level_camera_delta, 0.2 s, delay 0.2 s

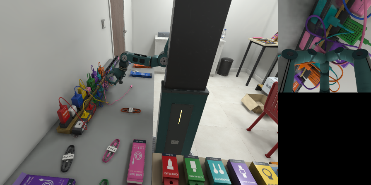R -238 501 978, -83 55 6, -55 -83 6, 1, tips 0 -6 134, 9 5 137, -9 5 137. Base. Camera 580, 1 53 85, 100 -1 0

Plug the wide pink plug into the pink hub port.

R487500501501499499499t500508495i485491487m515491487 B500500500
